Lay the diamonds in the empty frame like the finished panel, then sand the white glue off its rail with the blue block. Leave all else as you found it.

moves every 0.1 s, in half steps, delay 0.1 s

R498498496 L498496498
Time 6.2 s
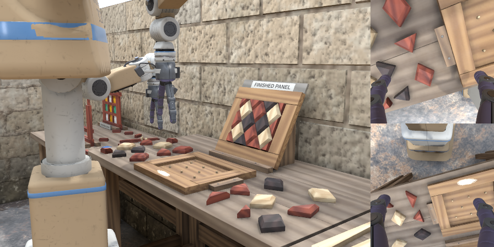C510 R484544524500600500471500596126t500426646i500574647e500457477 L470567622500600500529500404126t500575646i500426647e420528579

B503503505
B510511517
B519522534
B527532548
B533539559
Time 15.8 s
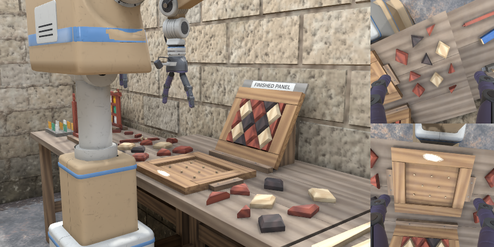C510 R496538563500600501437500578126t500426646i500574647e530443524 L434531659500600499475501597126t500575646i500426647e384446664

R585474379499488502500e568474379
R585478379498488499500
R588480378498488499500
R589484377498488499500
R586490377497488500500
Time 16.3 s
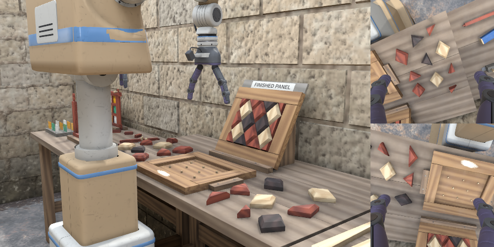C510 R519532532500600501429499571126t500426646i500574647e545439487 L434531659500600499474501597126t500575646i500426647e384446664

R588492378498488499500
R588492378498488499500e483510351
R587494380498488499500
R586496382498488499500
R576498392498490499500
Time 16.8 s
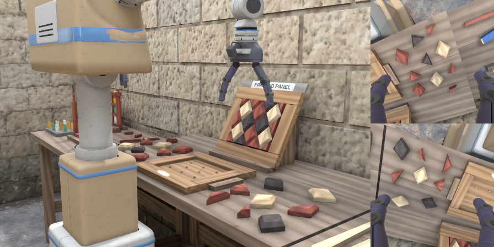C510 R542531501499600501422499562126t500426646i500574647e540444448 L434531659500600499475501597126t500575646i500426647e384446664

R566498407498492499500
R543498439497494498500
R523498467
hold
R502496497
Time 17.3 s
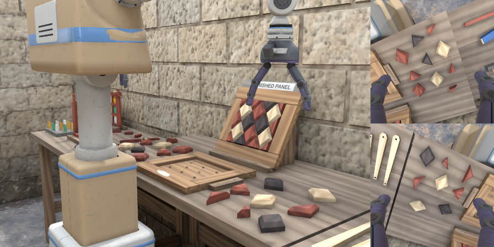C510 R554531484499600501418499558126t500426646i500574647e535448437 L434531659500600500475500597126t500575646i500426647e384446664

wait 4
R497496498
hold
hold
R497496500
hold
hold
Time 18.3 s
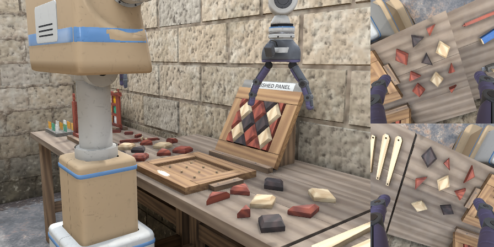C510 R555531484500600500419500558126t500426646i500574647e535448437 L434531659500600500475500597126t500575646i500426647e384446664

R498500499 L498500499
R497508498e502518501 L498508499e503524502
R497522498e502534501 L498520499e502546504
R498534499e502542501 L496534499e500556503
R498542499e502544504 L496542499e503552502
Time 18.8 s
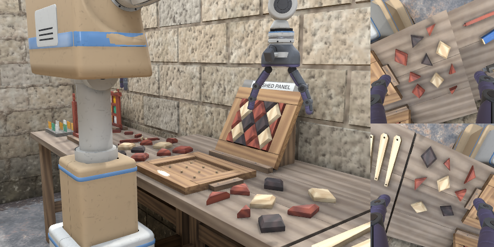C510 R555536484500600500419500558126t500426646i500574647e535454437 L434536659500600499475501597126t500575646i500426647e384454665

R498548499e502542504 L497550498e506546502
R498546499e502542504 L498548499e506542502
R498538499e500538503 L498538499e504540501
R497540498e502542501 L498538499e503542500
R497540500e500544503 L497540498e504544501
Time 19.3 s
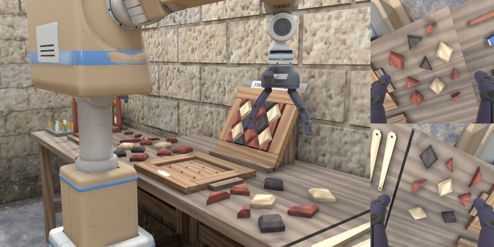C510 R555548484500600500419500558126t500426646i500574647e535466437 L434548659500600500475500597126t500575646i500426647e384466665

R497540500e502544504 L498542499e504544501
R498542499e502544504 L498544499e504546501
R498544499e502546501 L498544499e504546501
R498542499e502546501 L498542499e504546501
R498542499e502544501 L497542498e504546501
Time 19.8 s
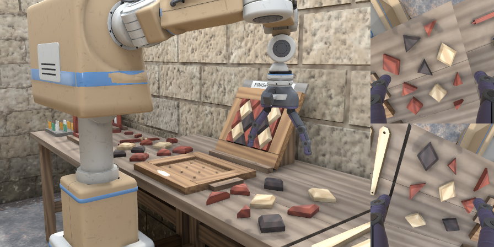C510 R555560484500600500419500558126t500426646i500574647e535478437 L434560659500600500475500597126t500575646i500426647e384478665

R498542499e503542502 L496542499e503544500
R498538499e503540502 L498538499e504540501
R496532499e502534501 L498532499e504534501
R497530500e502534501 L498532499e504534501
R498528499e500534503 L498528499e503534500
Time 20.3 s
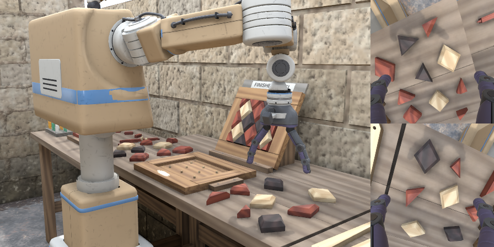C510 R554571484500600500419500558126t500426646i500574647e535488437 L434571659500600500475500597126t500575646i500426647e384488665

R498520499e500530500 L498520499e503530500
R498508499 Le506516499
hold
hold
hold
